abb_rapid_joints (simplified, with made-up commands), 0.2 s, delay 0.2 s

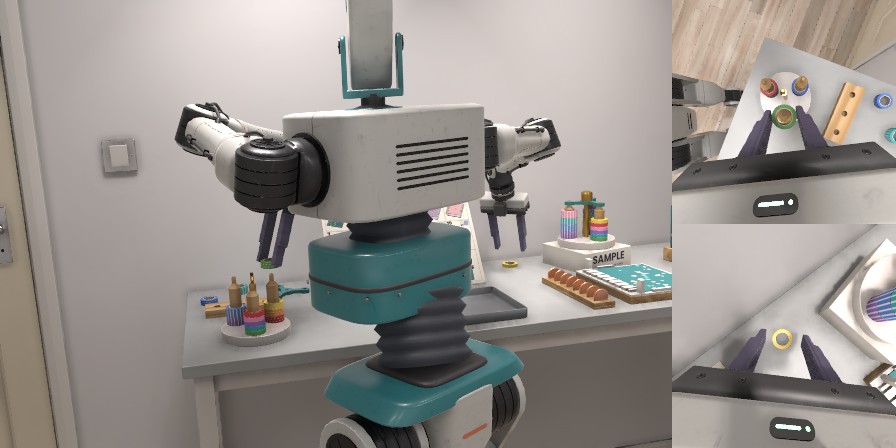R joints 86 82 -108 53 -92 58 -132, 370 -797 63, 10 -33 -94, -96 -29 0, 66. L joints 103 -7 -106 71 -76 97 -14, 443 -8 166, -1 34 -94, 100 3 0, 45. Torso joints 380. Base. Camera -773 776 509, 76 -62 -19, -63 -77 -5
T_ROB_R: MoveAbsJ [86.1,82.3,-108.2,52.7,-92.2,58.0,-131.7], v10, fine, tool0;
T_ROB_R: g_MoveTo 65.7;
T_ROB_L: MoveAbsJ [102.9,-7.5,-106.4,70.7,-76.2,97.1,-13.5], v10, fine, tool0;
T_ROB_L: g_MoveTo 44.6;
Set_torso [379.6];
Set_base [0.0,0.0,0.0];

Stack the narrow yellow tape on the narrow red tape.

T_ROB_R: MoveAbsJ [85.9,82.1,-108.3,52.7,-92.1,57.7,-131.4], v10, fine, tool0;
T_ROB_L: MoveAbsJ [101.2,-7.3,-107.6,71.5,-77.3,95.5,-12.9], v80, fine, tool0;
T_ROB_L: g_MoveTo 30.4;
Set_base [-0.1,-0.1,0.0];
